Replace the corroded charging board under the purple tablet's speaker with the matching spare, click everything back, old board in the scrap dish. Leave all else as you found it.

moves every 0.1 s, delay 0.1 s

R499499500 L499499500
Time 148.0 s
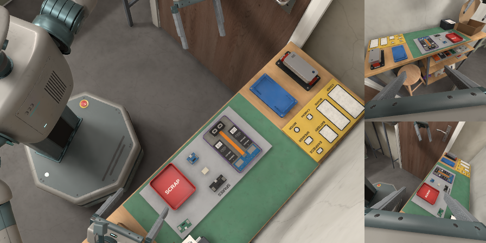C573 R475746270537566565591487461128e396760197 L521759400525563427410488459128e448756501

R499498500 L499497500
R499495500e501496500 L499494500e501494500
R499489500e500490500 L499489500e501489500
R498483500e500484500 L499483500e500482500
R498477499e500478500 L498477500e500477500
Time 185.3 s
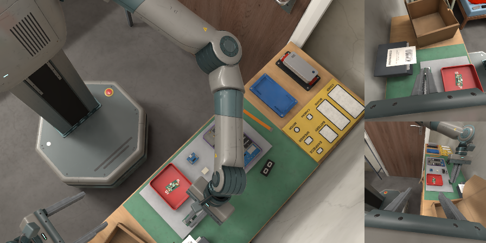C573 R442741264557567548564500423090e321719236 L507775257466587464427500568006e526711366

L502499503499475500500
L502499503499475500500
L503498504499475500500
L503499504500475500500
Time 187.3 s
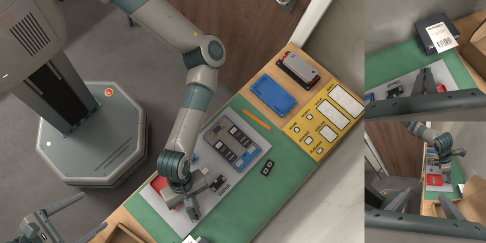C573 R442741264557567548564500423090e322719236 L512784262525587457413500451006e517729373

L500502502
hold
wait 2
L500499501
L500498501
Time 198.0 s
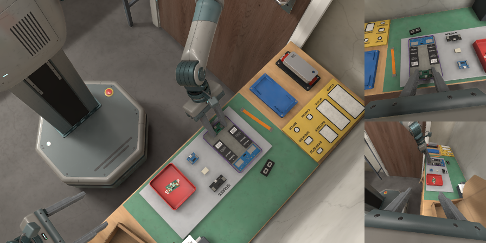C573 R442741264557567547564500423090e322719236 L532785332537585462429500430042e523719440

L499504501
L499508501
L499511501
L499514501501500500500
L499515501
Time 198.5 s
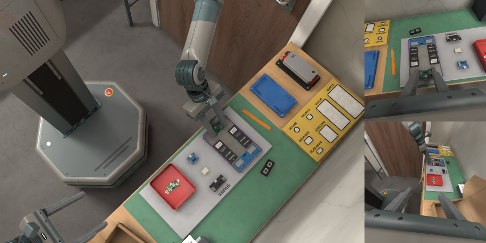C573 R442741264557567547564500423090e322719236 L532785331538584461429500430042e522719441

L499513501
L499506501e502499497
L499501501
L499499501
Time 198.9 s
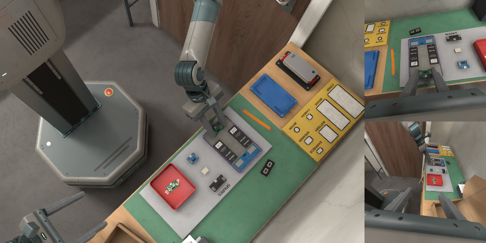C573 R442741264557567548564500423090e322719237 L532785331538584461429500430042e522720440

hold
hold
hold
hold
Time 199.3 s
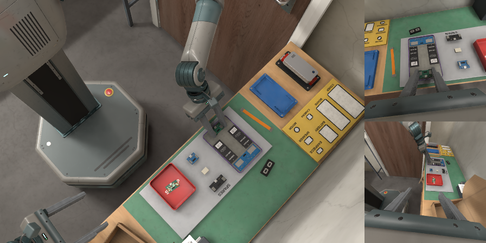C573 R442741264557567548564500423090e322719236 L532785331537585462429500430042e523719440

hold
L500499501500500500510
hold
hold
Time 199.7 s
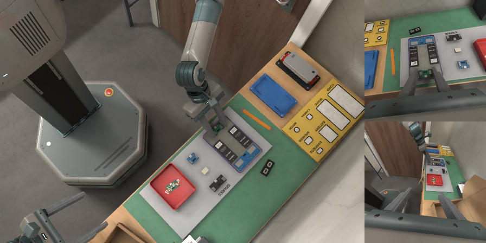C573 R442741264557567547564500423090e322719236 L532785332537585462429500430052e523719440

hold
L499495500
L499488500
L499485500
hold
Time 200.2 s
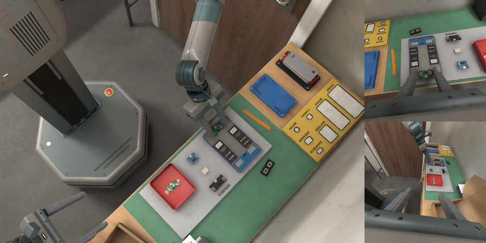C573 R442741264557567548564500423090e322719236 L532784331537585462429500430052e523718440

hold
hold
L500499501
L500499501500500500460
L500499501500500500460
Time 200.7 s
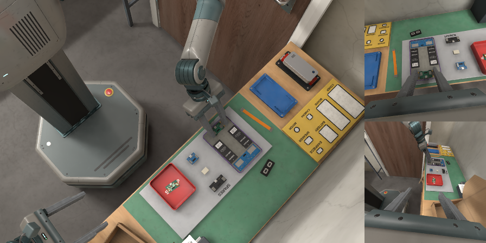C573 R442741264557567548564500423090e322719236 L532782331537585462429500430052e524717440

L499499501500500500460
hold
hold
hold
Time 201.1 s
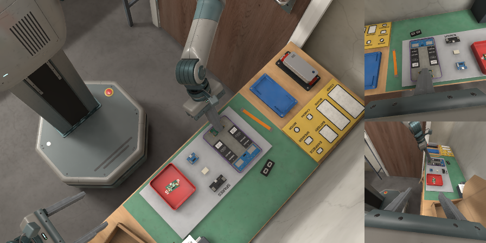C573 R442741264557567548564500423090e322719237 L532782332537585462429500430000e524717440

L500502500
L501505499
L501509499
L500509499
L499507500
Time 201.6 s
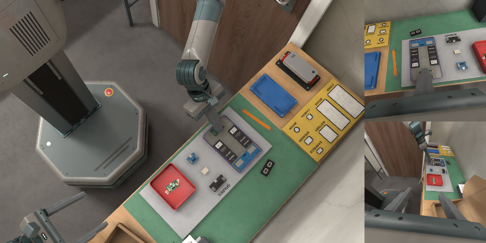C573 R442741264557567548564500423090e322719236 L533783331537585463429500430000e524718440

hold
hold
L499506501
L499512501
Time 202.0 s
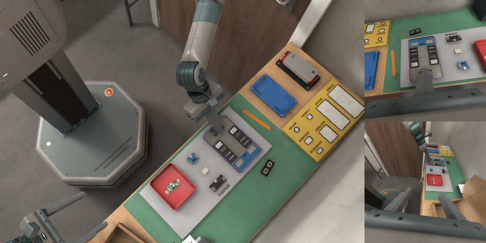C573 R442741264557567547564500423090e322719237 L533785331537585462429500430000e523719440

L499517501500500500500
L499521501
L499522501
L499521501
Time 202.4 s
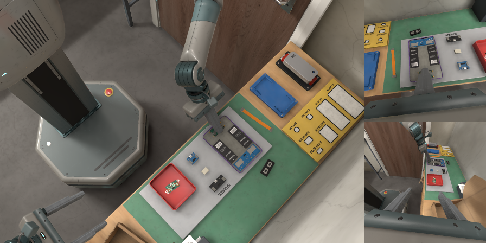C573 R441741265557567547564500423090e322719237 L533785331539584461429500430000e522719440

L499516501
L499510501
L499505501
L499501501
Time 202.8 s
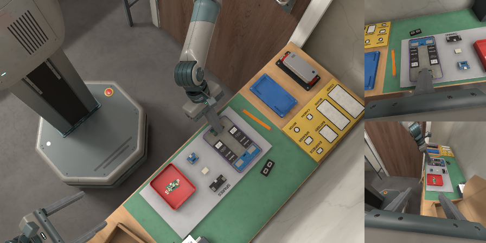C573 R442741264557567548564500423090e322719237 L533785331539584461429501430000e522720440

L499500500
hold
L499500500
hold
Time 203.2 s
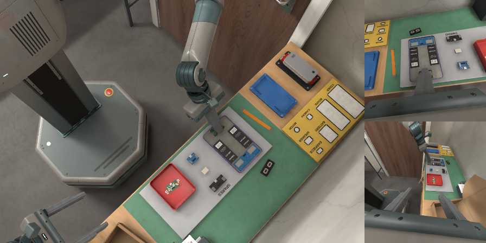C573 R442741264557567547564500423090e322719236 L533785331538585462429501430000e523719440

hold
L501488501e506492499
L507477502
L524473507500497501500
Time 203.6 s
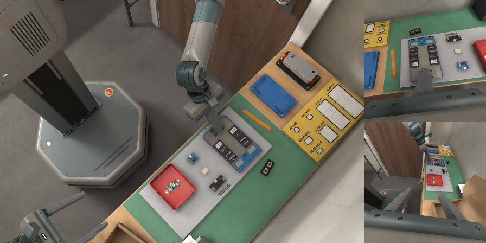C573 R442741264557567547564500423090e322719236 L533784331537585462429500430000e523719440

L543478512501495501500
L558488517501493502500
L566493517501493502524
L567499518501493502500
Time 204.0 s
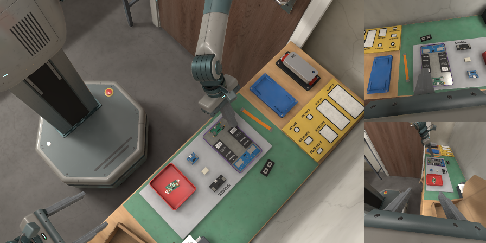C573 R442741264557567547564500423090e322719236 L547777335538586465433500426000e527712442

L564502517502493501500
L547511513e504494498
L528518509501496500500
L512516505
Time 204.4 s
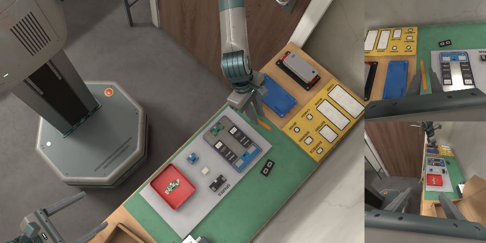C573 R442741264557567547564500423090e322719236 L566779340539587469438500422024e528707444

L504510502
hold
L499500500
hold
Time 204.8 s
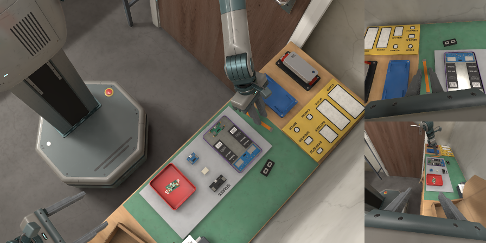C573 R442741264557567547564500423090e322719236 L568783340539587470439500421024e528708443

hold
L499505500
L499511500
L499515501
L499514501
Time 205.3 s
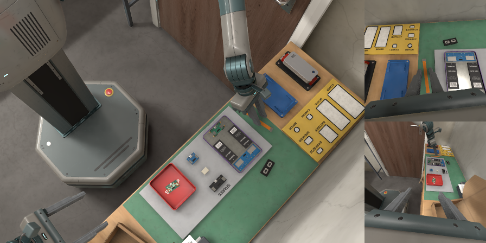C573 R442741264557567547564500423090e322719236 L568785340539587470439500421024e528708443

L499509501
hold
hold
hold
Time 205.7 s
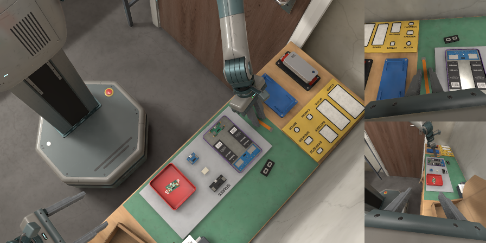C573 R442741264557567547564500423090e322719236 L568788340539587470439500421024e527710442

L499499500500500500476
hold
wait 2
L499497501
L499488501
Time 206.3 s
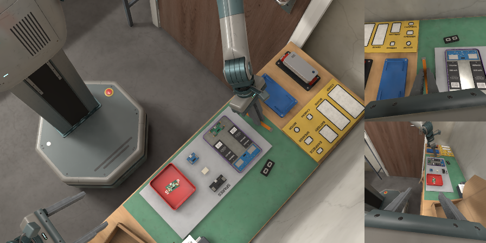C573 R442741264557567547564500423090e322719236 L568788340539587470439500421010e527710442

L497476499500501500500
L488468490500502500500
L475468478500504500500
L462478467500506500500
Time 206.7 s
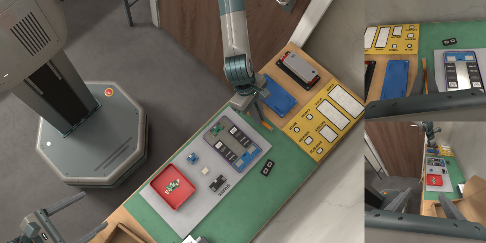C573 R442741264557567548564500423090e322719236 L567782339539587470438500421011e528708443

L454487459500508500500e503515470
L451496456500508500500e501519465
L453501458500508500500
L464510468500506500500
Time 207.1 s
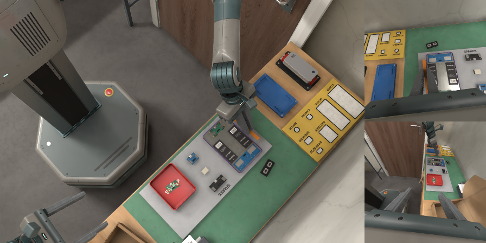C573 R442741264557567547564500423090e322719236 L554777327537587467433500426011e529712435

L477517481
L489516492
hold
hold
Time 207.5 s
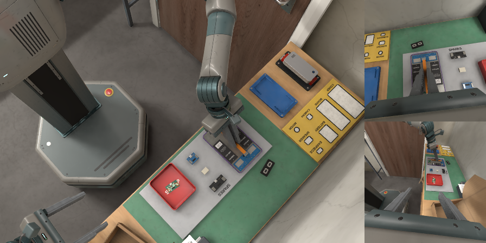C573 R442741264557567548564500423090e322719236 L545781319535587465429501430011e528718427

hold
hold
L500501501
L500503501
L500505501
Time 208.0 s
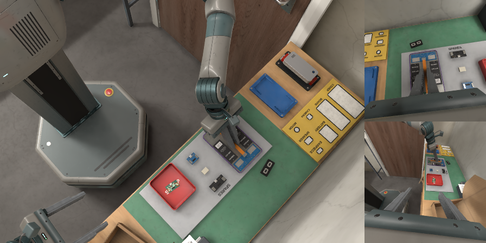C573 R442741264557567548564500423090e322719236 L545782319535587465429500430011e527718427

L500505501
hold
L499502501
L499500501
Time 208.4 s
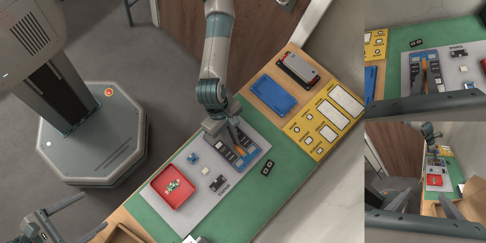C573 R442741264557567548564500423090e322719236 L545784319535587465429500430011e527719427

hold
hold
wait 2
L500504501
L500509501
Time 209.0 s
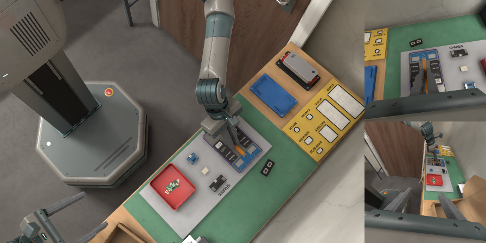C573 R442741264557567548564500423090e322719236 L545784319535587465429500430011e527719427

L499509501
hold
L499504501500500501500
L499500501
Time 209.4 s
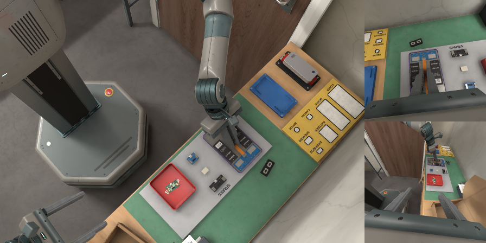C573 R442741264557567547564500423090e322719237 L545785319536586465429501430011e526720427

L499499501
hold
hold
L499499501500500500510
